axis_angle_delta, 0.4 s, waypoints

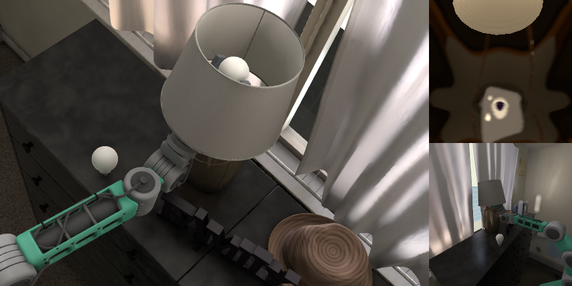R 475 -528 396, 41 -40 82, 82 56 -13, 66. Camera -161 -346 1271, 48 -15 -87, -2 -99 16

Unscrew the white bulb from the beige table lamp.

position: 0.1 0.2 0.0; rotation: 0.05 -0.03 -1.00 10.5; gripper: 5.7
